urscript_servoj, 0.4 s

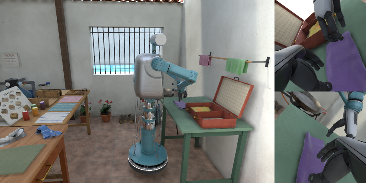R joints 77 11 -118 97 31 -33 56, 364 73 89, 2 2 -100, 42 91 3, 44, tips 15 17 124, 21 77 125, 4 76 125. L joints 64 52 -96 93 90 -28 -34, 440 196 88, 1 -2 -100, -43 90 -2, 44, tips 15 -17 124, 21 -76 126, 4 -77 125. Torso joints 402. Base. Camera -260 -1624 682, 8 96 -27, 100 -8 0
servoj([1.3360, 0.1967, -2.0638, 1.6865, 0.5459, -0.5775, 0.9698]) # right
rq_move(138) # right
set_thumb([0.015, 0.017, 0.124]) # right
set_index([0.021, 0.077, 0.125]) # right
set_middle([0.004, 0.076, 0.125]) # right
servoj([1.1161, 0.9100, -1.6672, 1.6312, 1.5792, -0.4862, -0.5879]) # left
rq_move(138) # left
set_thumb([0.015, -0.017, 0.124]) # left
set_index([0.021, -0.076, 0.126]) # left
set_middle([0.004, -0.077, 0.125]) # left
set_torso([0.402])
set_base([0.000, 0.000, 0.0000])

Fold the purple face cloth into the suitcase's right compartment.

servoj([1.4331, 0.0107, -2.2461, 1.4591, 1.0228, -0.2650, 0.5059]) # right
rq_move(139) # right
set_thumb([0.015, 0.018, 0.124]) # right
set_index([0.021, 0.076, 0.125]) # right
servoj([1.0843, 0.7369, -1.6006, 1.4131, 1.8188, -0.6741, -1.0282]) # left
